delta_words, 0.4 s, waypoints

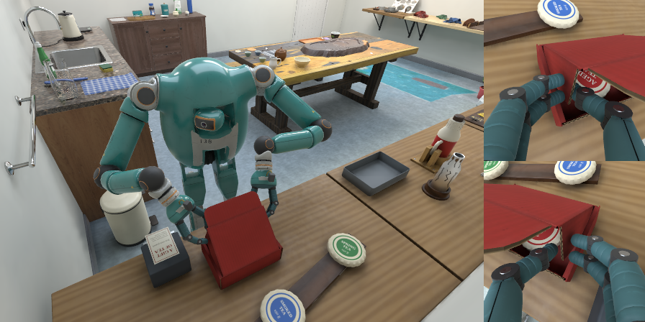R -96 679 493, 65 68 -33, -54 12 -83, 14, tips 0 -17 146, 12 16 147, -12 13 147. L 86 684 584, -1 66 -75, -98 -16 -13, 0, tips 0 10 145, 12 -7 146, -12 -6 146. Base. Camera 797, 1 62 79, 100 -2 0

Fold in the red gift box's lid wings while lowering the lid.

R left 58 up 47 near 21 tipnear 8 ccw 13 tipleft 5 open 75t500461499i500540500m500542500 L left 1 down 1 tipaway 0t500491496i500507497m500504498 B500500500
